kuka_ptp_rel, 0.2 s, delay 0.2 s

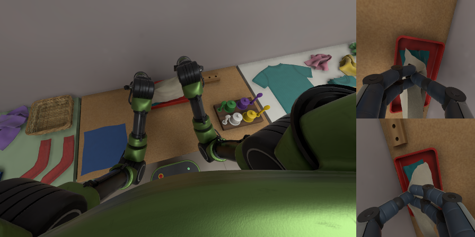R joints -14 9 131 -20 -81 -165, 563 -160 250, 37 -5 -93, -92 15 -37, 0, tips 0 -11 141, 12 -1 141, -12 -4 145. L joints -29 11 121 -29 -78 -156, 565 46 205, 34 3 -94, 94 7 34, 0, tips 0 2 140, 12 -8 143, -12 -7 144. Torso joints 612. Base. Camera 92 -15 795, 40 -10 -91, -25 -97 0

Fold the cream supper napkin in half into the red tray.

R: PTP_REL {A1 0.32, A2 0.49, A3 -1.73, A4 0.29, A5 0.91, A6 -0.32}
L: PTP_REL {A1 0.53, A2 0.70, A3 -1.58, A4 0.54, A5 0.69, A6 0.15}
